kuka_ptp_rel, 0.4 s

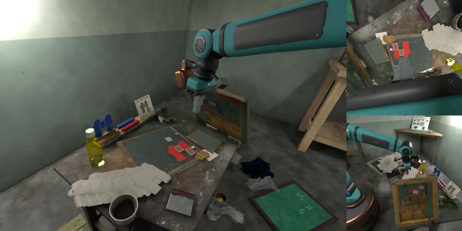R joints 13 6 100 3 72 -12, 698 -139 274, 4 5 -100, 5 100 5, 0. Camera 395 325 569, 57 -64 -52, -72 -69 6

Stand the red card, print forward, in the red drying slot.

PTP_REL {A1 -0.74, A2 6.88, A3 1.37, A4 -0.97, A5 -7.66, A6 2.93}
GRIP(0.2)
